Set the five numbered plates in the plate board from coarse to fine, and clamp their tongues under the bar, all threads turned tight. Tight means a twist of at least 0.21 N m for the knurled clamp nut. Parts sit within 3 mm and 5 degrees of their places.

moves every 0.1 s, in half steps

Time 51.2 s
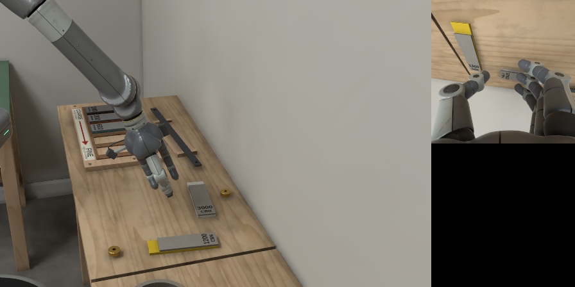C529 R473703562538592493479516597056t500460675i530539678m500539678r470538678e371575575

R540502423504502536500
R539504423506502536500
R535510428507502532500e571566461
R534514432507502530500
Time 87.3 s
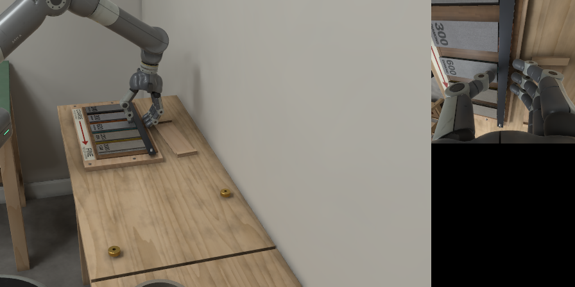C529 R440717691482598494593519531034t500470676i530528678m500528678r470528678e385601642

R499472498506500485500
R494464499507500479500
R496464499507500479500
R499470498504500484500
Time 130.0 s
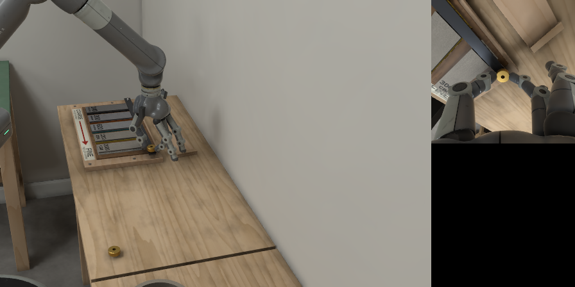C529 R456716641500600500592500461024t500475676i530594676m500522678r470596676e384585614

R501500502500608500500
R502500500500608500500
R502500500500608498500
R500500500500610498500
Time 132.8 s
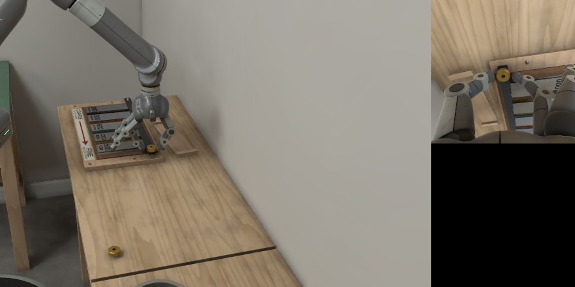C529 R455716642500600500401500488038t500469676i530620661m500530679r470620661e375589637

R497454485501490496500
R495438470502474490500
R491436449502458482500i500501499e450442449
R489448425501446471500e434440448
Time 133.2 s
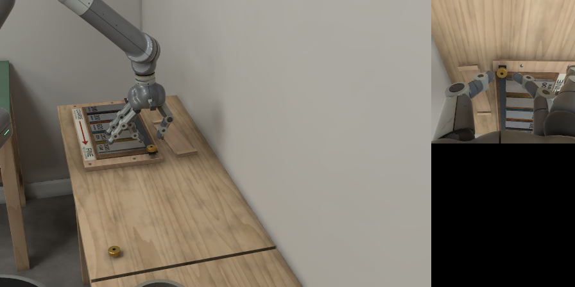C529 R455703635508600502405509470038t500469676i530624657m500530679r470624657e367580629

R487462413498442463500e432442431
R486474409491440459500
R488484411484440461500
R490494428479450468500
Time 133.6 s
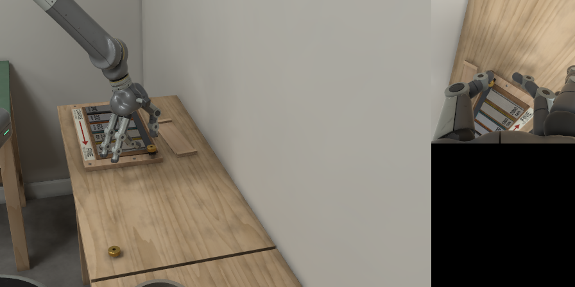C529 R453697615535593507435530430038t500469676i530625657m500530679r470624657e354568611

R491498440477458474500
R492500447476460480500
R493500443473460485500
R493502441470458489500
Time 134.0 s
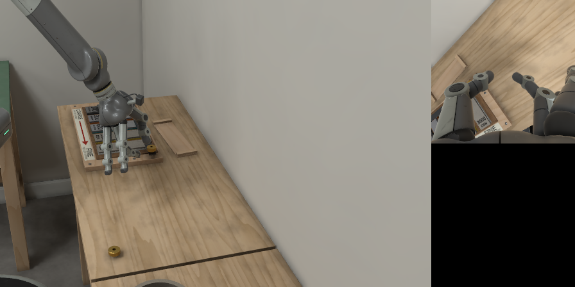C529 R451696604548588504463524410038t500469676i530625657m500530679r470624657e349565601

R494502439467454492500
R494502429460446497500
R494500419453440499500
R492500418452438503500
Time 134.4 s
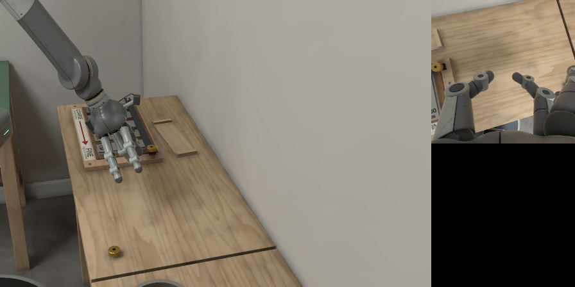C529 R450696586552586498508492401038t500469676i530625657m500530679r470624657e348564594

R490502418452438505500
R491502416451438507500
R493502416454438512500
R493500414457438519500
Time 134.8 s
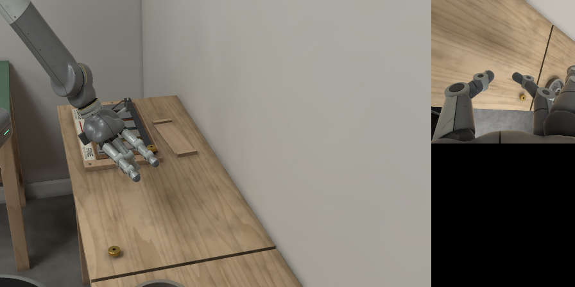C529 R448697570550586492549464421038t500469676i530625657m500530679r470624657e348564588

R493500414464440524500
R496500421472444531500
R497502425478448534500
R498506428486450536500
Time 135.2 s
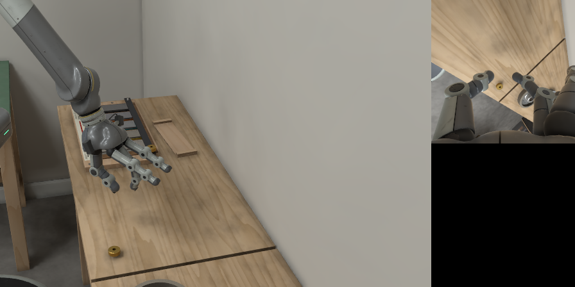C529 R447697552537592489584462462038t500469676i530625657m500530679r470625657e354566582

R496508427492450535500
R497514423496450534500
R497526417502448535500
R497540417505448532500
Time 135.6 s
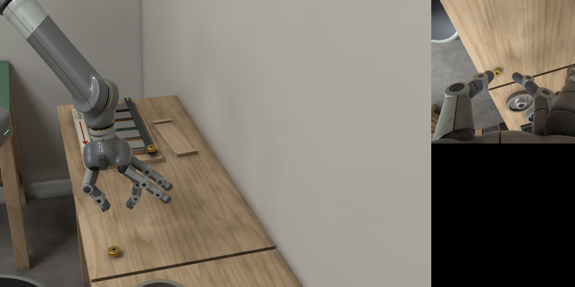C529 R445701533511599496599490507038t500469676i530625657m500530679r470625657e366573570

R497552434505456522500
R497554458504468511500
R498544481501484504500
R499532494
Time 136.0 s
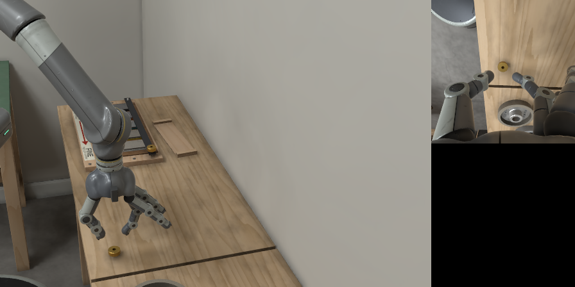C529 R445712523500600501595500531038t500469676i530625657m500530679r470625657e375582559

R500516500
hold
hold
hold
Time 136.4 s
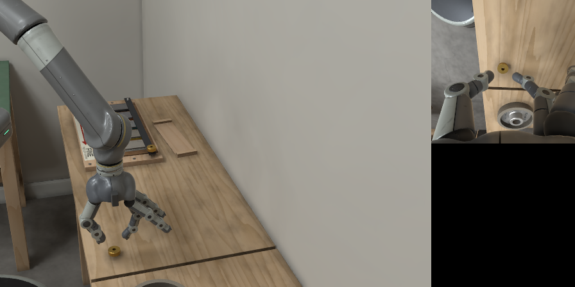C529 R445714523500600500595500531038t500469676i530625657m500530679r470625657e376583559

hold
R498510500t500499500
R499520498
R500530498
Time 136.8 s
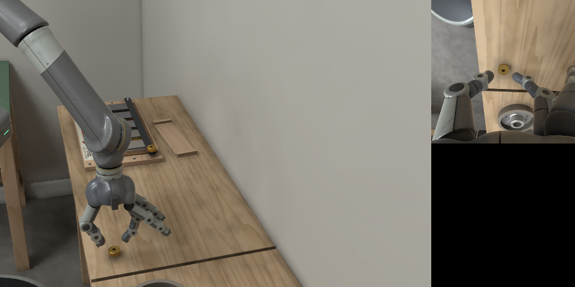C529 R444717522500600500595500531038t500468676i530625657m500530679r470625657e377584558

R500534500
R500530500
R500524500
R500518500
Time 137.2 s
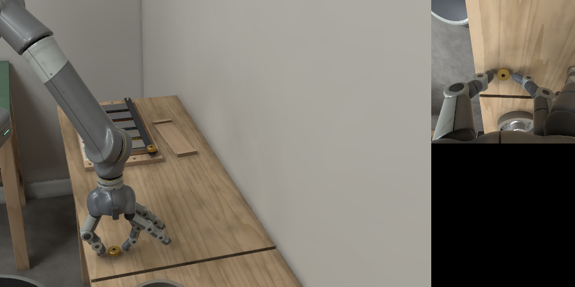C529 R444723522500600500595500531039t500468676i530625657m500530679r470625657e380587556

R500514500
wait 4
Rt500500499
hold
Rm500501499
hold
Rt500503501m500495500
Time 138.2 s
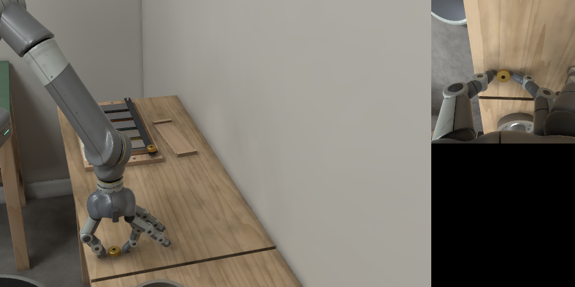C529 R444725522500600500595500531039t500468675i530625657m500530678r470625657e381588556

Rt500504500m500496500
hold
Rt500505500m500495500
Rt500505500
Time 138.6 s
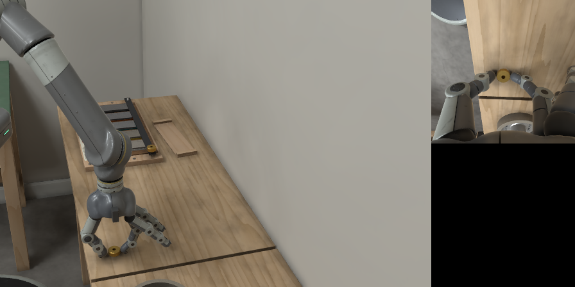C529 R444724522500600500595500531030t500472676i530625657m500525678r470625657e381588556

Rm500496500
Rt500505500m500501500
Rt500502499i500499501m500496499
Rt500506498i500495504m500489497r500495505
Rt500509497i500493506m500482494r500493506
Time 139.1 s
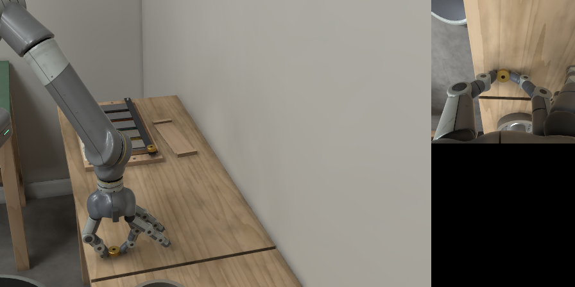C529 R444724522500600500595500531025t500475676i530622659m500523678r470623659e381588556

R500498500t500510496i500492506m500482493r500493506
R500484502t500511496i500492506m500482493r500492506
R499464506500496498500t500512496i500492506m500483494r500492506
R496444518497490495500i500492505r500492506
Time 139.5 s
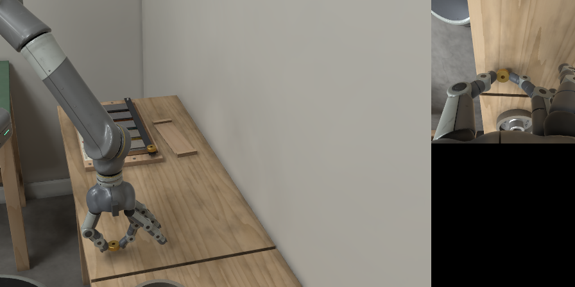C529 R444721523501600500595499532023t500475675i530614665m500522678r470614665e379586557

R495430532492484490500i500492505r500492505
R492432562488474479500i500492505r500492505
R488444588484468470500i500492504r500493504
R484460605479464466500i500492504r500493504
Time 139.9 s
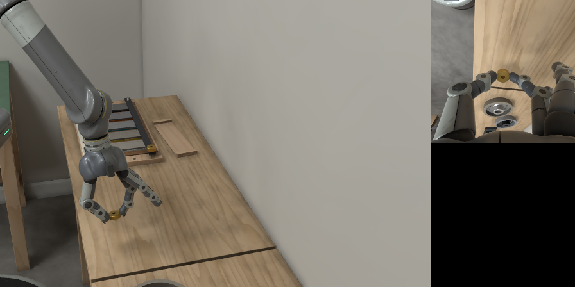C529 R443707535517598493586489549023t500475675i530604671m500522678r470605672e363573569

R484474613480462464500i500493504r500494503
R483488615483458469500
R484496613485454478500i500496503r500496502
R488500614488452491500
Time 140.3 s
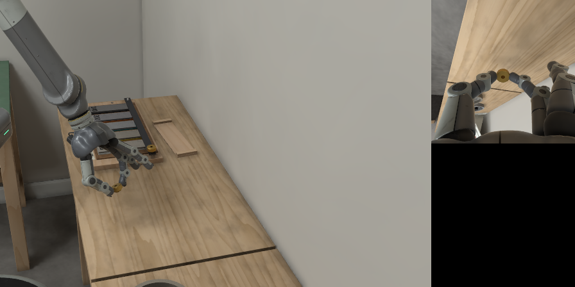C529 R439703564543590489558481579023t500475675i530597675m500522678r470598675e349565582

R489500617491452502500i500497501r500496501
R489500617490448506500
R488502614488446506500
R490502615489446504500
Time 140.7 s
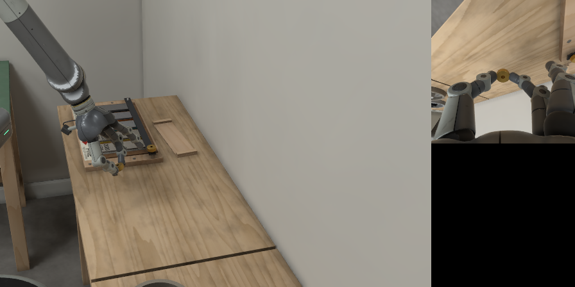C529 R437703590543590499522491597023t500475675i530594676m500522678r470595676e345564588

R489502617489444502500
R489502617490442500500
R489502617490442498500
R490502615488442497500
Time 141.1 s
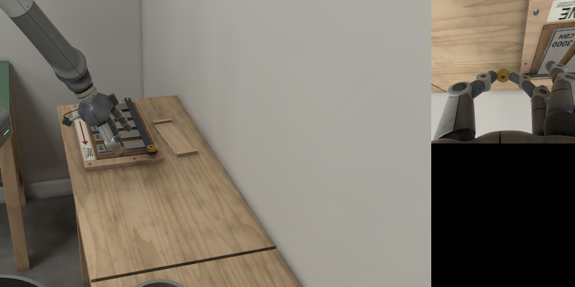C529 R434702616542590509478500598023t500475675i530595676m500522678r470595676e345564591

R490504615489442495500
R489504617489442493500
R489502617488442489500
R487500616489442487500
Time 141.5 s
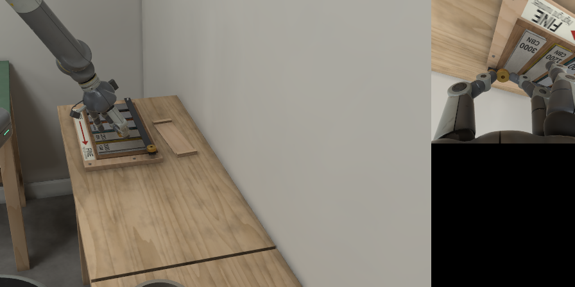C529 R431703642541589519438513577023t500475675i530595676m500522678r470595676e349565595

R488500614491442488500
R488500612491444486500
R488502612491446486500
R487500618491446486500
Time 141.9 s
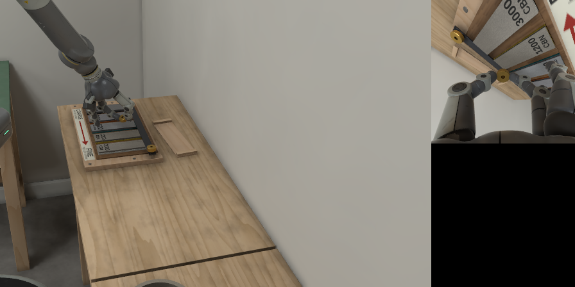C529 R429703668540587529413526543023t500475675i530595676m500522678r470595676e354567603

R490498615491448486500
R490498613491452486500
R491498611489454487500
R491498599485462494500
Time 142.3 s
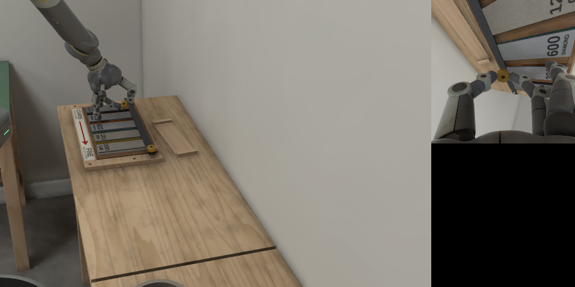C529 R426703693537586535407537506023t500475675i530595676m500522678r470595676e362571611

R495498581484470500500
R493498572485472505500e558534516
R494498581480472508500e563546531
R492500595471470510500
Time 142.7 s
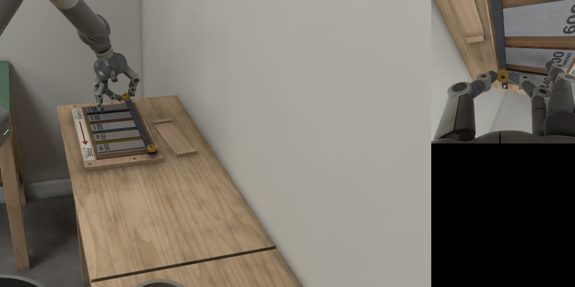C529 R424703711526593527407532480023t500475675i530595676m500522678r470595676e376580615

R494506597469470511500
R492510595471474512500
R492514588475476509500
R493522576482480506500
